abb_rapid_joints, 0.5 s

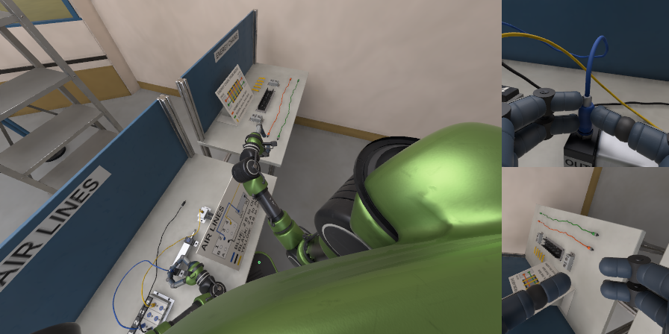R joints -15 -7 131 -68 -59 -153, 517 -308 400, 45 -68 -57, -69 14 -71, 24, tips 0 -21 129, 12 20 130, -12 20 131. L joints -78 -26 74 -81 -93 -137, 272 286 70, 50 87 -6, 86 -50 -4, 7, tips 0 13 127, 12 -11 130, -12 -11 131. Torso joints 816. Base. Camera 94 -31 949, 49 -24 -84, -44 -90 0
T_ROB_R: MoveAbsJ [-14.8,-7.3,130.7,-68.1,-58.9,-153.2], vmax, fine, tool0;
T_ROB_R: g_MoveTo 23.9;
T_ROB_R: Set_thumb [0.0,-21.0,129.1];
T_ROB_R: Set_index [11.5,19.9,130.4];
T_ROB_R: Set_middle [-11.5,20.0,131.0];
T_ROB_L: MoveAbsJ [-78.2,-26.5,74.1,-81.3,-93.2,-136.8], vmax, fine, tool0;
T_ROB_L: g_MoveTo 6.9;
T_ROB_L: Set_thumb [0.0,12.9,127.3];
T_ROB_L: Set_index [11.5,-10.8,130.1];
T_ROB_L: Set_middle [-11.5,-11.5,130.6];
Set_torso [815.8];
Set_base [0.0,0.0,0.0];

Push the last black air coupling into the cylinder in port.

T_ROB_R: MoveAbsJ [-14.9,-7.3,130.7,-68.2,-58.9,-153.1], vmax, fine, tool0;
T_ROB_R: g_MoveTo 24.1;
T_ROB_R: Set_thumb [0.0,-20.8,129.0];
T_ROB_R: Set_index [11.5,20.0,130.3];
T_ROB_R: Set_middle [-11.5,20.1,130.9];
T_ROB_L: MoveAbsJ [-87.2,-29.4,86.9,-76.6,-102.3,-144.0], vmax, fine, tool0;
T_ROB_L: g_MoveTo 24.6;
T_ROB_L: Set_thumb [0.0,21.1,129.4];
T_ROB_L: Set_index [11.5,-20.3,130.3];
T_ROB_L: Set_middle [-11.5,-20.1,130.6];
Set_base [0.1,-0.1,0.0];
